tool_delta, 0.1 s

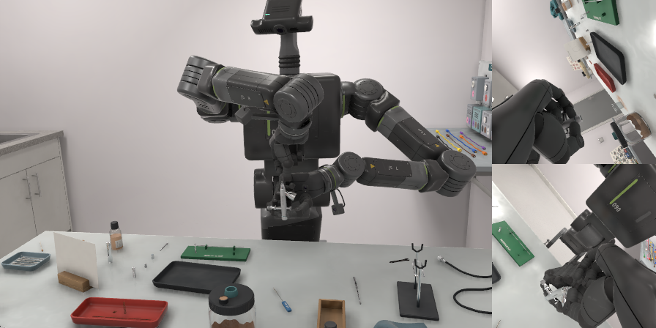R 69 272 941, 3 100 7, -13 -7 99, 5, tips 17 33 107, 18 62 108, 6 43 74, -10 40 66, -21 39 59. L 65 350 930, -37 24 -90, 92 0 -38, 0, tips 18 -36 106, 19 -55 108, 7 -45 62, -10 -43 56, -22 -42 51. Base. Camera 502, -1 24 97, 100 4 0

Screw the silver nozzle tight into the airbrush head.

R500500505500500500501t500500500i500500500m500500500r500500499l500500500 L500500500500500500500t504480487i505520485m500501501r500500500l501500501
